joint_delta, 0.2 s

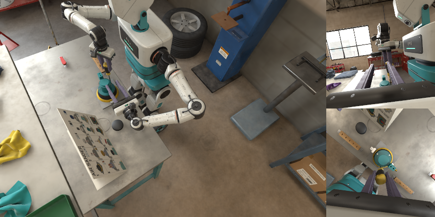R joints 105 14 -77 111 -71 99 -111, 309 0 238, 0 1 -100, 53 -85 0, 33. L joints 105 86 -118 113 5 65 -106, 354 177 307, -1 -100 6, -100 1 0, 48. Torso joints 395. Base. Camera 536 782 1203, -33 -34 -88, -82 57 8

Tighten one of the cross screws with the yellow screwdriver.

R514501482500508486623467 L499499500499500500499500 B500500500
